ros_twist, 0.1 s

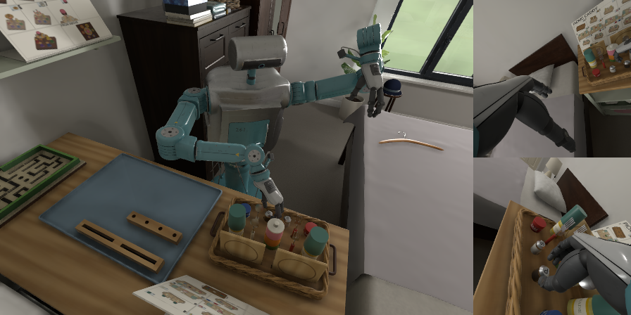R 591 -35 89, 1 0 -100, 93 36 1, 38, tips 16 20 124, 21 74 125, 4 73 125. L 431 320 394, 0 0 -100, -100 0 0, 96, tips 15 12 123, 21 -106 124, 4 -106 125. Base. Camera 1047 -295 778, -73 20 -66, 23 97 4

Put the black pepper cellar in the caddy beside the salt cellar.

right_twist: {linear: {x: 0.003, y: -0.001, z: 0.228}, angular: {x: 0.00, y: 0.00, z: 0.00}}
right_gripper: {position: 0.038}
right_thumb: {thumb_x: 0.000, thumb_y: 0.000, thumb_z: 0.000}
right_index: {index_x: 0.000, index_y: 0.000, index_z: 0.000}
right_middle: {middle_x: 0.000, middle_y: 0.000, middle_z: 0.000}
left_twist: {linear: {x: 0.000, y: 0.000, z: 0.000}, angular: {x: 0.00, y: 0.00, z: 0.00}}
left_gripper: {position: 0.096}
left_thumb: {thumb_x: 0.000, thumb_y: 0.000, thumb_z: 0.000}
left_index: {index_x: 0.000, index_y: 0.000, index_z: 0.000}
left_middle: {middle_x: 0.000, middle_y: 0.000, middle_z: 0.000}
cmd_vel: {linear: {x: 0.000, y: 0.000}, angular: {z: 0.00}}
